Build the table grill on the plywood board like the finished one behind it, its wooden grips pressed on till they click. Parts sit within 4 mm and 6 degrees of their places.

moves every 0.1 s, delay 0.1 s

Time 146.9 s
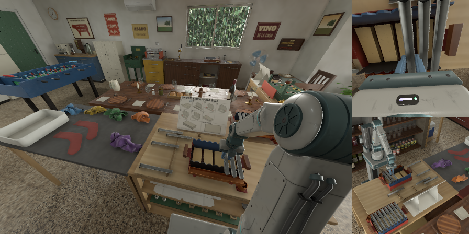C535 R571646353502600509597500477024e554527285

R501502499
R501501499
hold
hold
hold
R500500500500500500510
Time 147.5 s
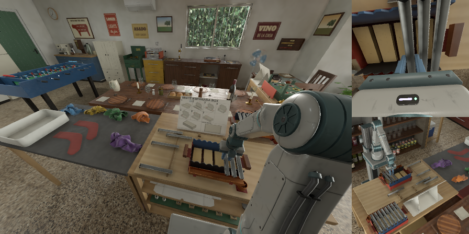C535 R572647353502600509597500477024e555528286

R500500500500500500504
R502500500
R500495500
R499488500
R498480500500499500500
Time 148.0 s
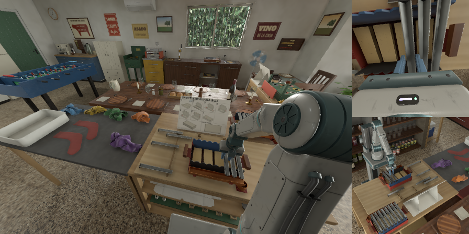C535 R572646353502600509597500477028e554528286

R494477500500498500500
R478478499500494500500
R461483499499488500512
R449491499499481500500
R445500499498476500500
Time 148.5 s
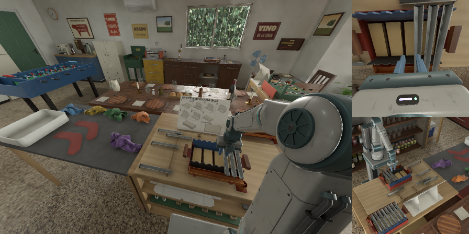C535 R563636353501600509599500486033e549525279

R444506498498474500500
R444509499499473500500
R445510499499473500500
R445510499499473500500
R445510499499473500500e497506520
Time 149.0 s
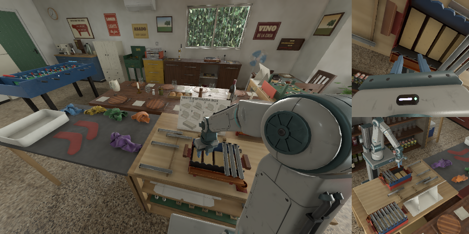C535 R534638353499600506595499531040e545525281

R445510499499473500500e496507522
R446510499499474500500
R445510499499473500500
R445511498499473499500
R445511499499473499500
